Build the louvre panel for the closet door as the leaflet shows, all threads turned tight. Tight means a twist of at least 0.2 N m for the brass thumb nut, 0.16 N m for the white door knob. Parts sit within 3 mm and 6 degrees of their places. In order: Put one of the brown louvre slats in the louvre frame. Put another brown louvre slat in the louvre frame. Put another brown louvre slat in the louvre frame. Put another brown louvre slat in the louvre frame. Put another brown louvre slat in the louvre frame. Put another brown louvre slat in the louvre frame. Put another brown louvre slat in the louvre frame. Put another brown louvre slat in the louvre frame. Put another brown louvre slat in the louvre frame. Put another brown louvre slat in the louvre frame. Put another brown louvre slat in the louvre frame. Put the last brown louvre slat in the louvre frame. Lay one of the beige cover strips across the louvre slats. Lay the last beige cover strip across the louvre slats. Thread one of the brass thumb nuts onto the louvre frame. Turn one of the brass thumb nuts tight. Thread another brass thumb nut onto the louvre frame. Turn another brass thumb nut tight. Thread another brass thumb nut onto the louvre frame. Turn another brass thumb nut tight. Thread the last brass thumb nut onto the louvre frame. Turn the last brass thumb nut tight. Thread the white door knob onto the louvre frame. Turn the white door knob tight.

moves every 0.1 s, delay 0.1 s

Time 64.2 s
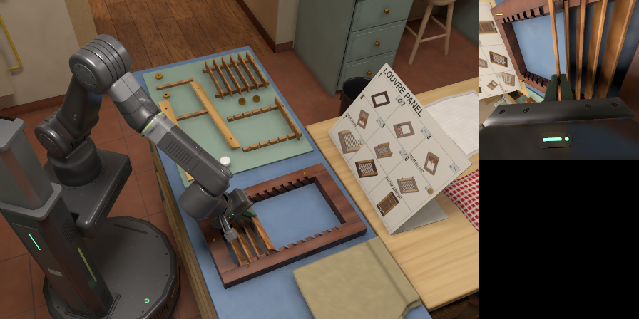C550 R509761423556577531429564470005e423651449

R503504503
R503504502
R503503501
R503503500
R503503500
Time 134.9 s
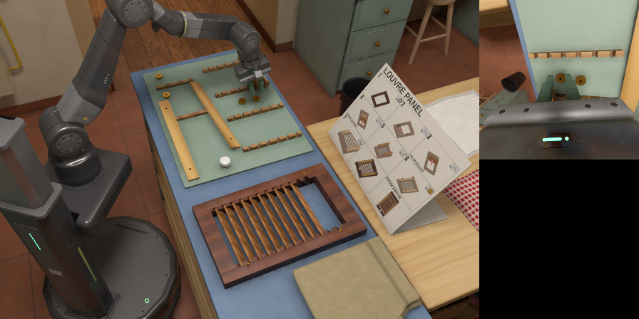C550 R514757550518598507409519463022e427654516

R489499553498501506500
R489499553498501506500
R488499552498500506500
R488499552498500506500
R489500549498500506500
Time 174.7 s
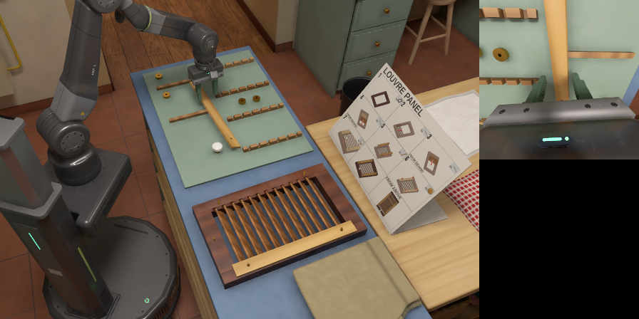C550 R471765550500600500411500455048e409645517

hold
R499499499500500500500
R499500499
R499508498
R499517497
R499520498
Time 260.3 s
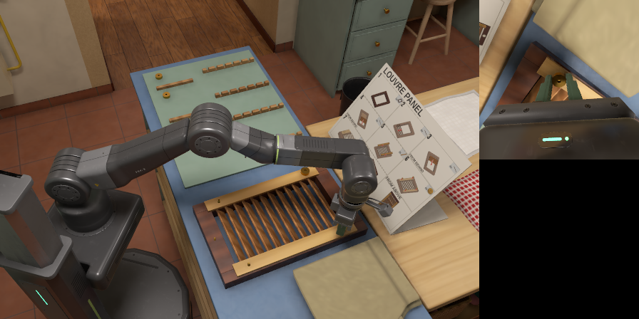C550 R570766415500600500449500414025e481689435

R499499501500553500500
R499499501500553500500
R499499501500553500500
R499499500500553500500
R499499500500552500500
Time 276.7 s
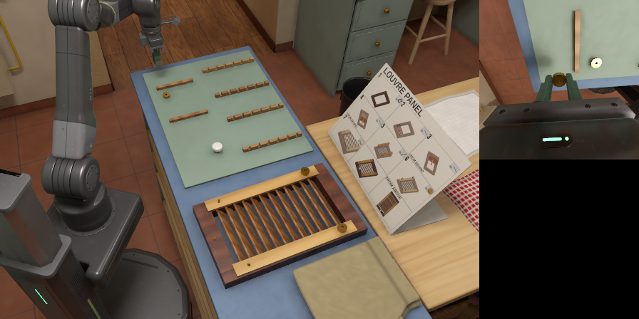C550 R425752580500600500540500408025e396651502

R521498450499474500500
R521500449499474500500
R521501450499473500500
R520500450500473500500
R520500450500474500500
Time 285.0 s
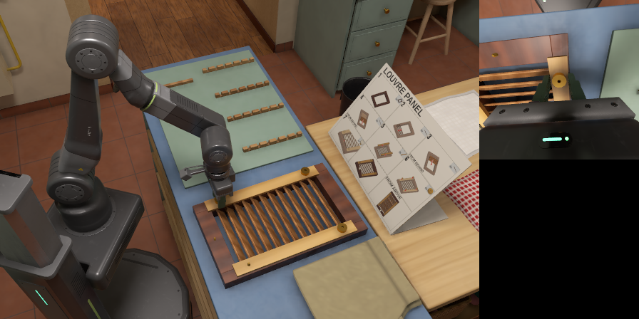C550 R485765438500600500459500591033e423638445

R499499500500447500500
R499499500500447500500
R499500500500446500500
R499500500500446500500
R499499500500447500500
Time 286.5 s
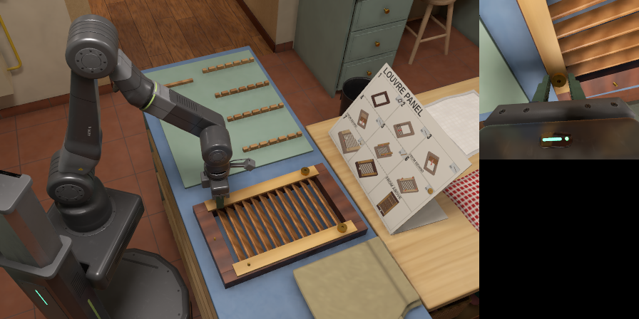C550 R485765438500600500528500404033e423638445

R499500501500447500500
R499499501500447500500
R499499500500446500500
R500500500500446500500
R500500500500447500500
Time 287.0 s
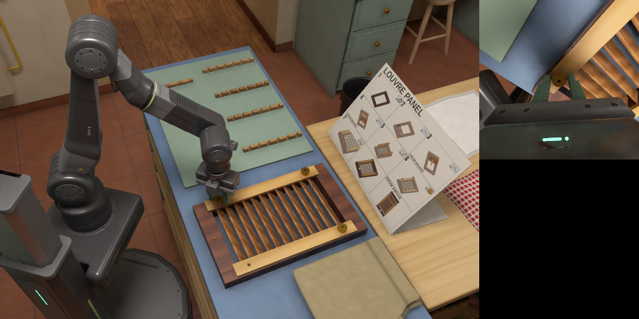C550 R485765438500600500596500472033e423638445

R499499501500447500500
R499499501500447500500
R499500500500447499500
R499500500500450499467
R499499500500466500500
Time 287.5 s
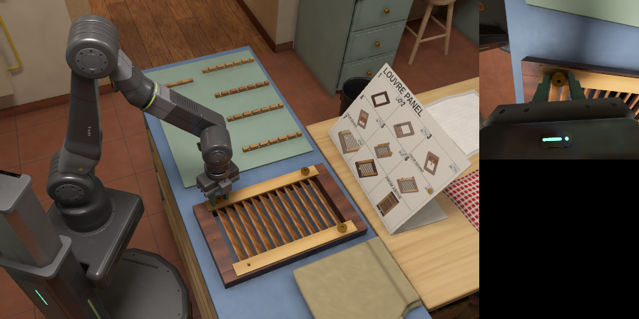C550 R485765438500600500576500565033e423638445

R499499500500484500500
R499500500500494500500
hold
hold
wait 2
R499500501500523500500
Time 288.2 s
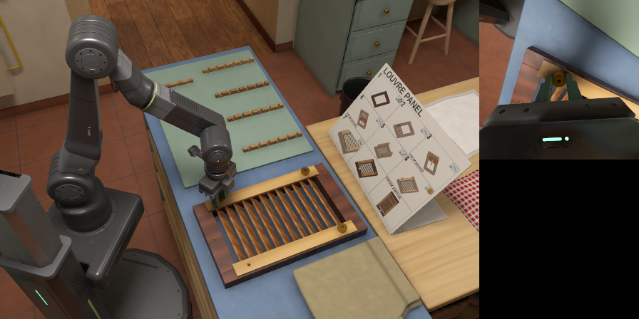C550 R485765438500600500558500582025e423638445

R499500501500545500500
R499500500500553500500
R499500500500553500500
R499500500500553500500
R499500501500553500500
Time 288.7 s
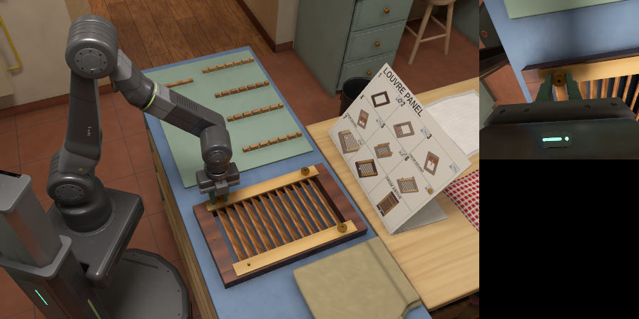C550 R485765438500600500595500532025e423638445

R499500501500554500500
R499500501500554500500
R499500500500554500500
R499500500500553500500
R499500500500553500500
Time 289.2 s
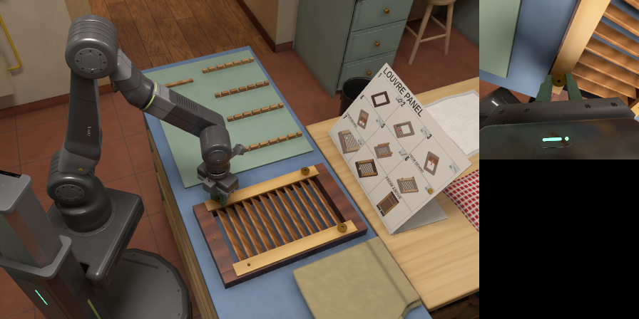C550 R485765438500600500571500430025e423638445

R499500500500554500500
R499500500500554500500
R499500500500553500500
R499500500500553500500
R499500500500554500500
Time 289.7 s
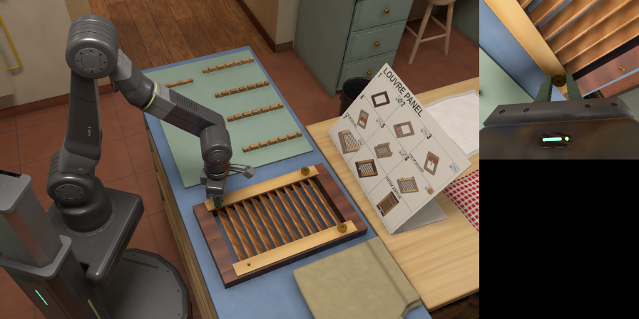C550 R485765438500600500479500402025e423638445

R499500500500554500500
R499500500500553500500
R499500500500553500500
R499500500500554500500
R499500500500554500500
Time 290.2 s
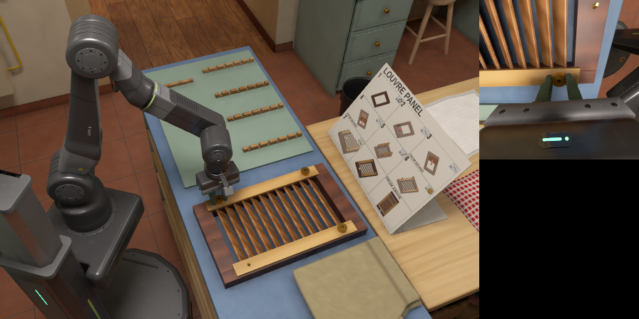C550 R485765438500600500406500465025e423638445

R499500500500553500500
R499500500500553500500
R499500500500554500500
R499500500500554500500
R499500500500550500510
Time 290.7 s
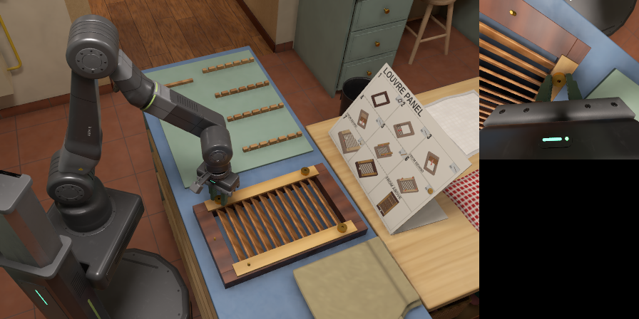C550 R485765438500600500421500561025e423638445

R499500500500534500508
R499500500500516500500
R499500500500506500500
hold
hold
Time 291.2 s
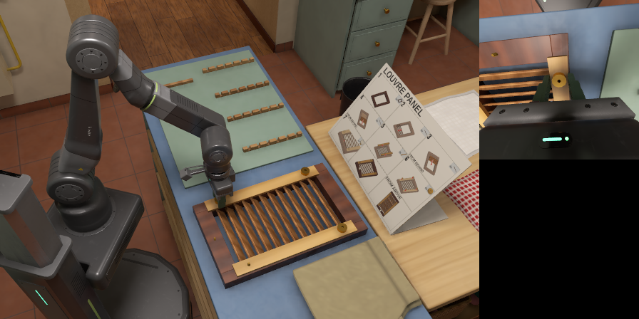C550 R485765438500600500463500593033e423638445

hold
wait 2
R499499501500477500500
R499499500500455500500
R499500500500447500500
R499500500500447500500
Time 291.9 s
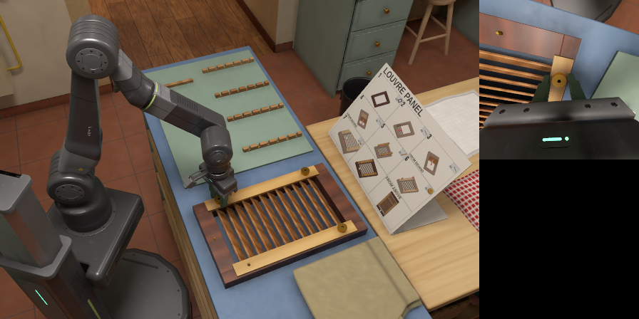C550 R485765438500600500428500569033e423638445

R499500501500447500500
R499499501500447500500
R499499500500447500500
R499499500500446500500
R499500500500446500500
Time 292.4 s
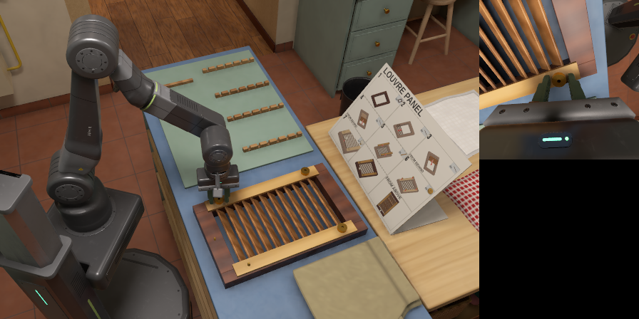C550 R485765438500600500403500476033e423638445

R499500500500447500500
R499500500500447500500
R500499500500447500500
R500499500500446500500
R499499500500446500500
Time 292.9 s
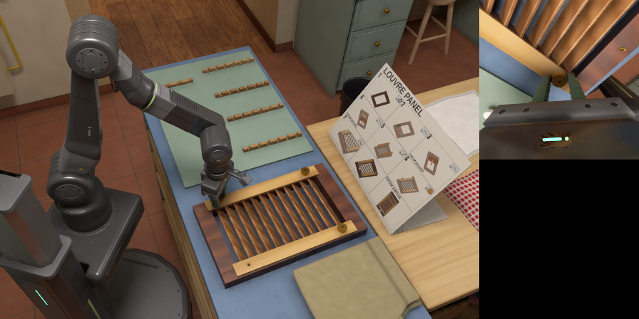C550 R485765438500600500459500409033e423638445

R499500501500447500500
R499500501500447500500
R499500500500447500500
R499499500500447500500
R499499500500446500500
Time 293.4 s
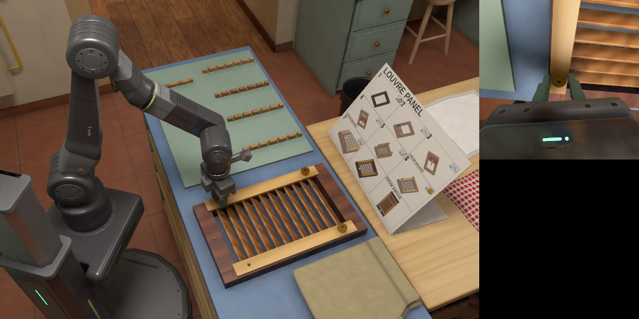C550 R485765438500600500563500422033e423638445

R499499501500446500500
R499500500500447500500
R499500500500447500500
R500500500500447499500
R500499501500447499500
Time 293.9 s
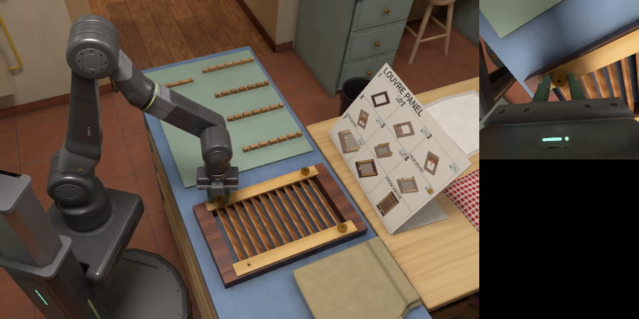C550 R485765438500600500599500511033e423638445

R499499501500446500500
R499499500500449500467
R499500500500466500500
R499500500500484500500
hold
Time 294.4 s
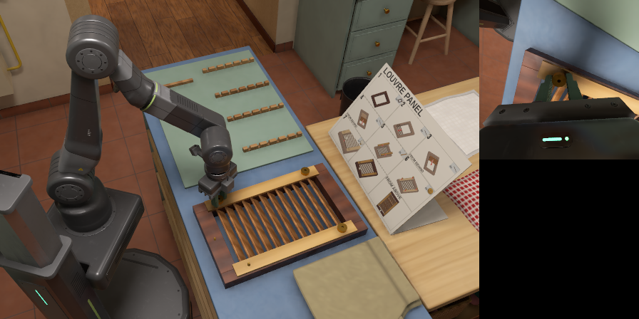C550 R485765438500600500560500580025e423638445

hold
hold
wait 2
R499500501500522500500
R499500501500544500500
R499500501500553500500
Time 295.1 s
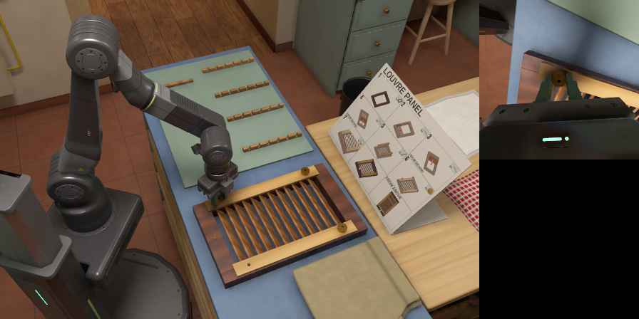C550 R485765438500600500575500566025e423638445

R499500500500553500500
R499500501500553500500
R499500501499554500500
R499500501499554500500
R499500501500553500500
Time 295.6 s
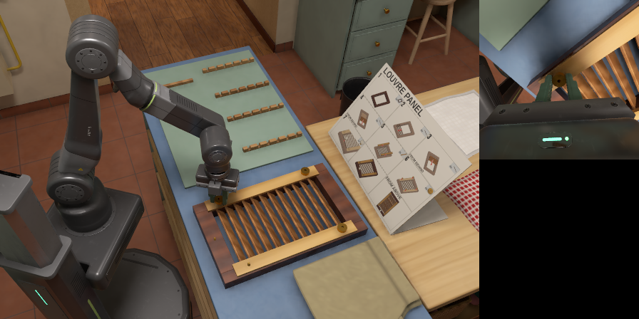C550 R485765438500600500596500472025e423638445

R499500501500553500500
R499500500500553500500
R500500500500554500500
R500500500500554500500
R500500500500553500500
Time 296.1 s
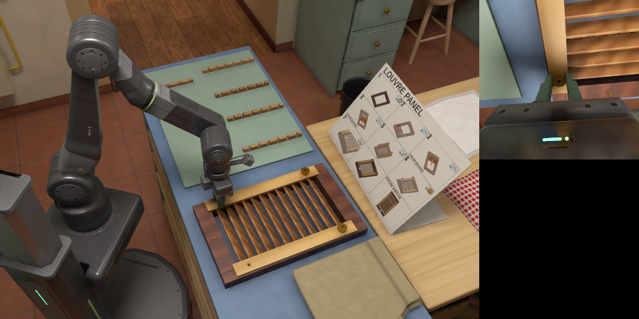C550 R485765438500600500528500404025e423638445

R500500500500553500500
R500500500500554500500
R500500500500554500500
R499500500499553500500
R499500500499553500500
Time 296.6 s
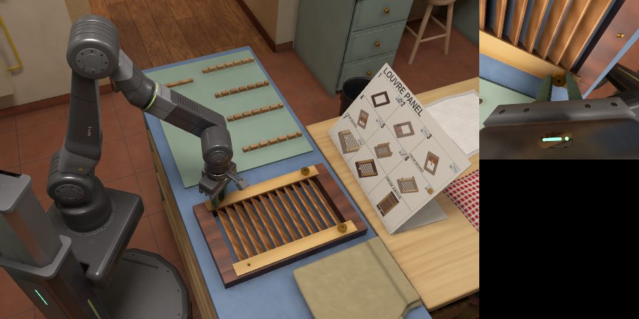C550 R485765438499600500442500419025e424638445

R499500500499553500500
R499500500500554500500
R499500500500554500500
R499500500500553500500
R499500500500553500500
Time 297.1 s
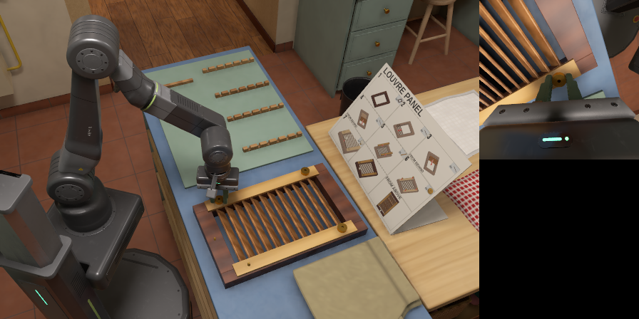C550 R485765438500600501401500515025e423638445

R499500500500554500500
R499500500500554500500
R499500500500550500510
R499500500500534500508
R499500500500516500500
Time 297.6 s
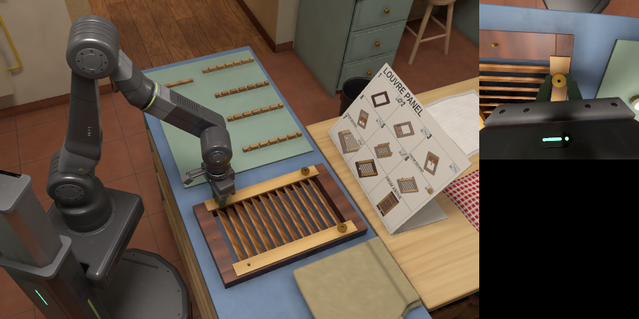C550 R485765438500600501455500589025e423638445

R499500500500505500500
hold
hold
R499499501500500500500
hold
R499499500
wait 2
R499500500500478500500
R499500501500456500500
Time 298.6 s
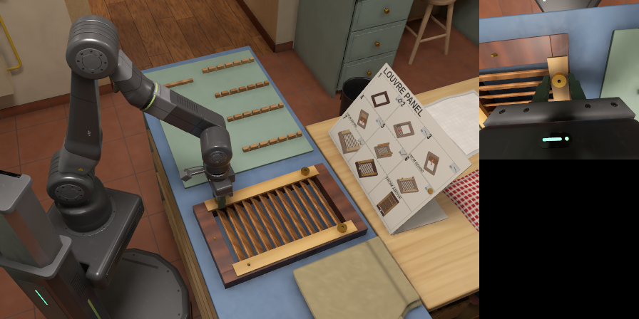C550 R485765438500600501462499593033e423638445

R499500501500449500500
R499499500500448500500
R499499500500448500500
R500499500500448500500
R499500500500448500500
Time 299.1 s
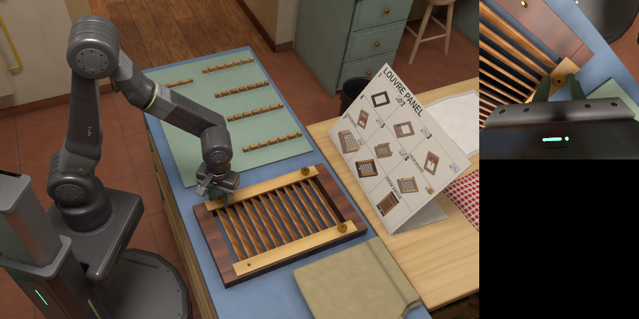C550 R485765438499600500407499537033e423638445

R499500500500448500500
R499500501500447500500
R499499501500447500500
R499499500500448500500
R499500500500448500500
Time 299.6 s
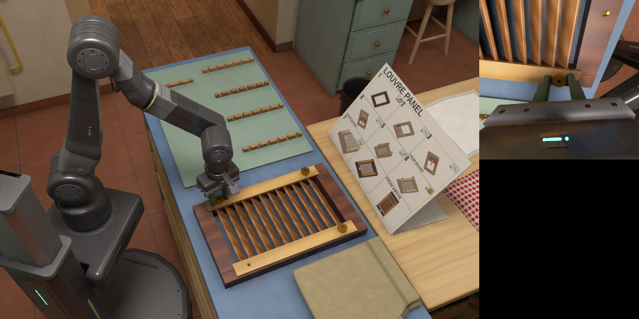C550 R485765438499600500424499435033e424638445

R499500500500448500500
R499500500500448500500
R500499500500448500500
R500499500500448500500
R499499500500448500500
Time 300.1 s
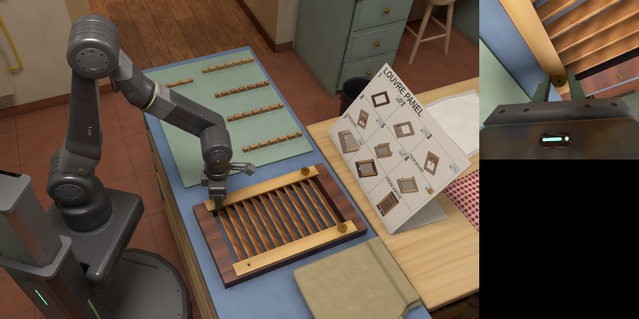C550 R485766438500600499502499400033e423638445

R499500501500448500500
R499500501500448500500
R499500500500447500500
R499499500500447500500
R499499500500448500500
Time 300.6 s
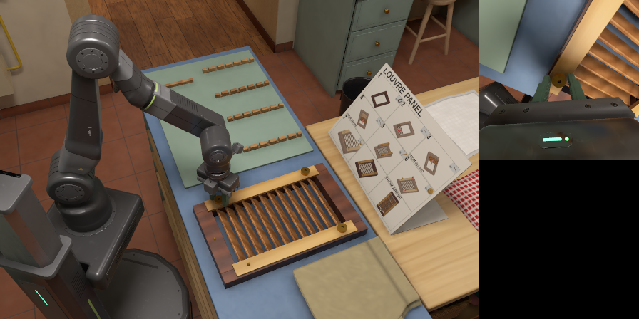C550 R485766438500600500584500446033e423638445

R499499501500448500500
R499500500500451500467
R499500500500467500500
R499500500500484500500
hold
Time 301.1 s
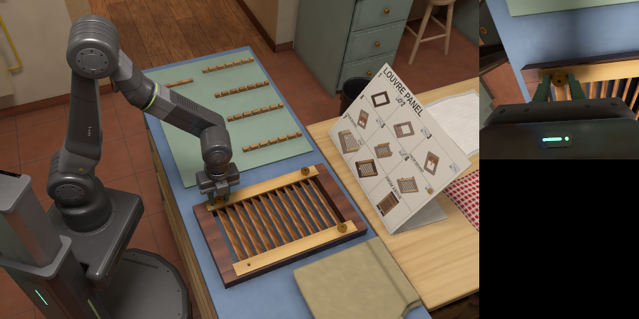C550 R485766438500600500592500538033e423638445

hold
R499499501
hold
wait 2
R499499501500521500500
R499499500500543500500
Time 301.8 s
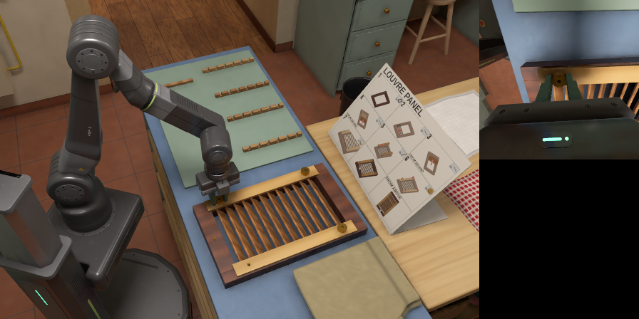C550 R485766438500600500591500543025e423638445

R499499500500552500500
R499499501500552500500
R499499501500552500500
R499499501500552500500
R499499500500552500500
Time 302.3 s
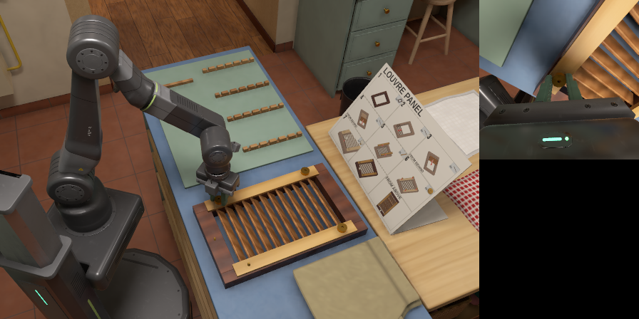C550 R485766438500600500585500447025e423638445

R500499500500553500500
R500499500500553500500
R500499500500552500500
R500499500499552500500
R500499500499552500500
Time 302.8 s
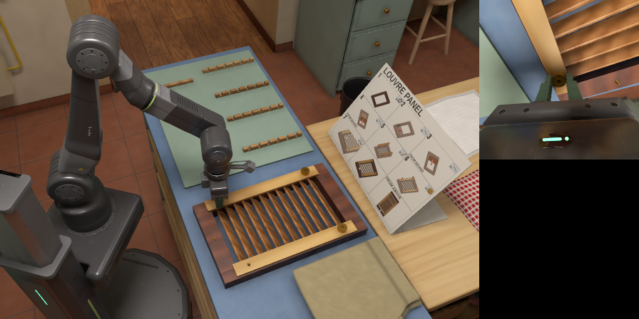C550 R485766438500600500513500401025e424638445

R499499500500552500500
R499499500500552500500
R499499500500552500500
R499499500499552500500
R499499500499552500500
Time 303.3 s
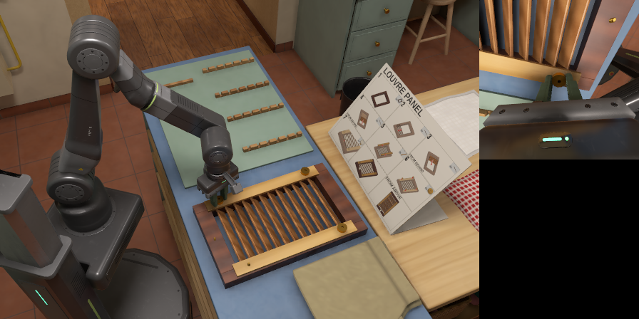C550 R485766438500600500419500442025e424638445

R499499500500552500500
R499499500500553500500
R499499500500553500500
R499499500500552500500
R499499500500552500500
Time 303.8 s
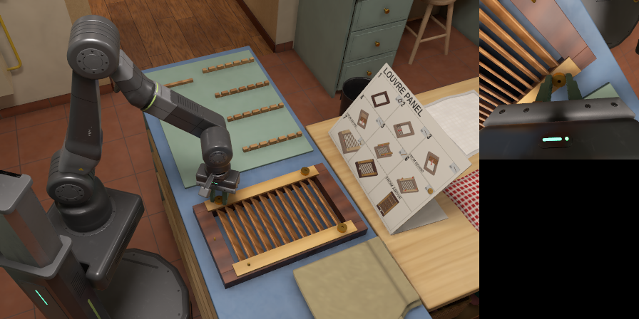C550 R485766438500600500406500535025e424638445

R499499500500552500500
R499499500500549500510
R499499500500533500508
R499499500500516500500
hold
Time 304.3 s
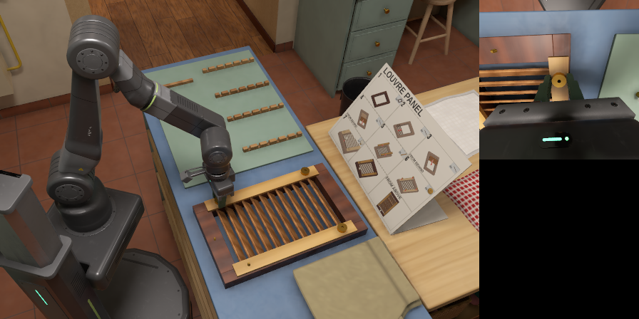C550 R485766438500600501457500590029e424638445

R499499500500501500500
hold
hold
R499500501
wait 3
R499499500500478500500
R499499500500456500500
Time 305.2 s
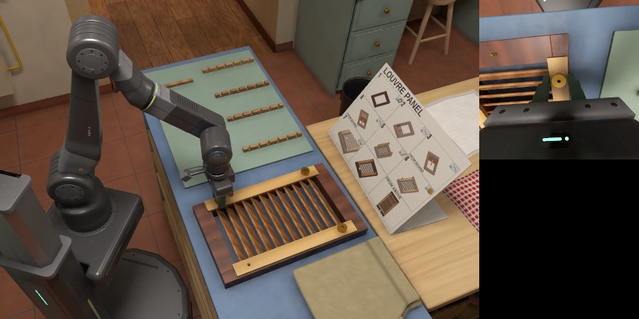C550 R485766438500600501461499592033e423638445

R500500500500447500500
R500500500500447500500
R499500500500447500500
R499499501500447500500
R499499501500447500500
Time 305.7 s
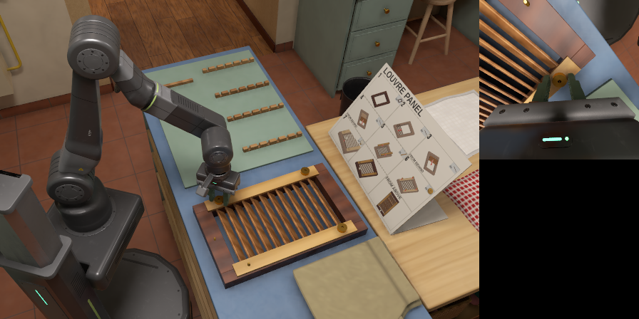C550 R485766438500600500406499534033e424638445

R499499500500447500500
R499500500500446500500
R499500500500446500500
R499500500500447500500
R499499500500447500500
